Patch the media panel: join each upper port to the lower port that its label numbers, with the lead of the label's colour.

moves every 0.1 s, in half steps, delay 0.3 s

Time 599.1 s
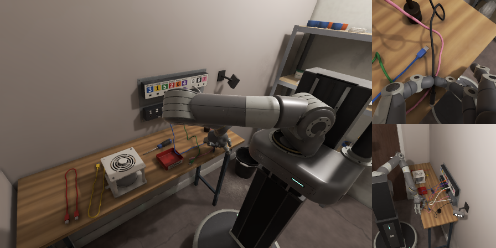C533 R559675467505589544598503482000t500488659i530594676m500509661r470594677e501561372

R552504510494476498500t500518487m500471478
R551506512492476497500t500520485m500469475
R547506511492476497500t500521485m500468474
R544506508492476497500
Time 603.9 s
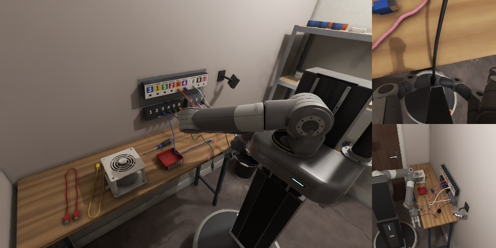C533 R587690464484595527592504539023t500476658i530625657m500522660r470625657e513593406

R499502504
R497504508502502501500
R497502508
hold
hold
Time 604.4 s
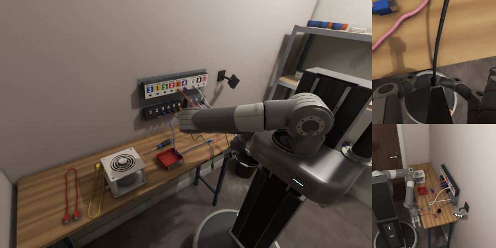C533 R586690465484595528592504539023t500476658i530625657m500522660r470625657e513593405

hold
Rt500505500m500495500
hold
Rt500505500m500495500
Rt500504500m500495500
Rt500503500m500495500
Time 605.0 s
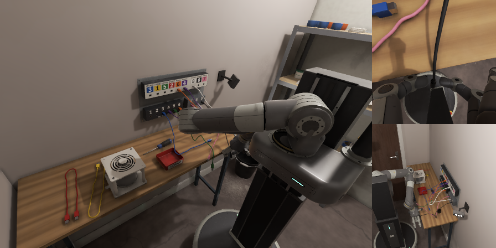C533 R586690466484595528592504538021t500476658i530625657m500521660r470625657e513593405

Rt500503500m500495500
Rt500502498i500499501m500494497
Rt500510493i500496503m500483488r500496503
Rt500516489i500493506m500473480r500493506
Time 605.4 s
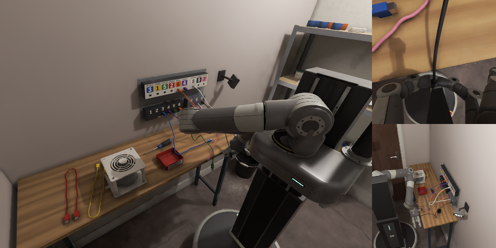C533 R586690466484595528592504538011t500481658i530625657m500515661r470625657e513593405

Rt500518488i500493506m500471478r500492507
Rt500518490i500492506m500471480r500492506
Ri500492506m500471480r500492506
Ri500492506r500492506
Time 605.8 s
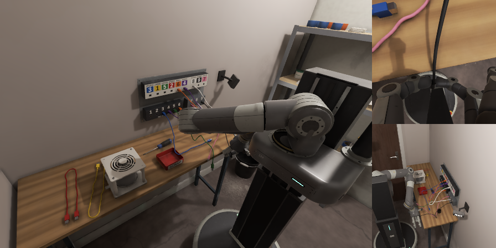C533 R586690466484595528592504538006t500483656i530621660m500513659r470621660e513593405

Ri500492505r500492505
Ri500492505m500470479r500493505
R503488497r500496502e500502496
R505468493i500494503r500496502e497504486
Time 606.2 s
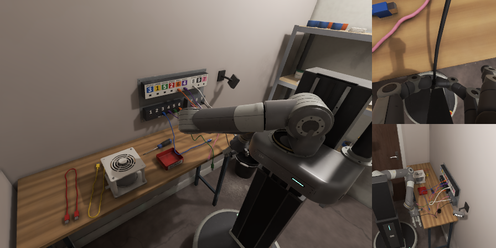C533 R586690466484595528592504538005t500484656i530612667m500513659r470612667e513593405

R507450494499502502500i500495503r500499500e495496492
R508440495497504501500i500495503r500496502e495478507
R514434503492512505500i500495502r500496502
R519432518485526512500i500498501r500495503
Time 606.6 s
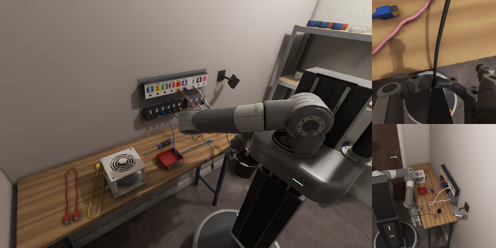C533 R587687465484595528592504538005t500484656i530604672m500513659r470605672e512594404

R526434529481536516500
R529438532478540520500i500498501r500497501
R528438534479542522500e551408604
R527438536482544525500i500498500e561402599
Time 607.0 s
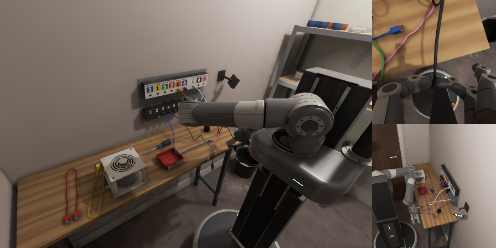C533 R589673466483595524596510527005t500484656i530598675m500513659r470601674e512585412

R525438535482544525500i500499500r500497501
R521438535483542523500i500499500
R512436536483542523500
R505436538479542522500
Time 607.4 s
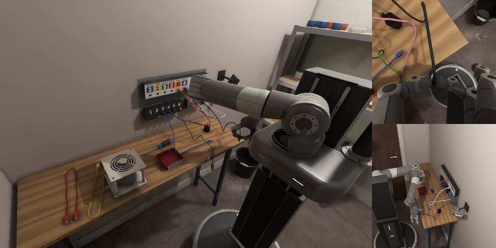C533 R595659473473595517596529492005t500484656i530596676m500513659r470597675e523565434

R498436540477542521500
R492436540476542519500
R488436538476542519500
R487438540474540518500
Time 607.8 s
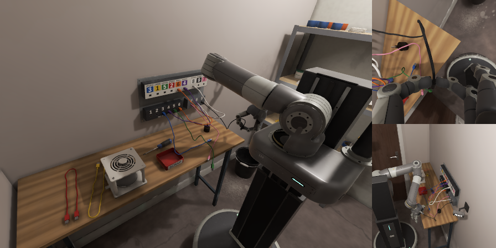C533 R598645481461591514581541457005t500484656i530595676m500513659r470595676e536546445

R487438540472540519500
R487438540472540519500e542442501
R482442538472540517500
R472446536471540515500
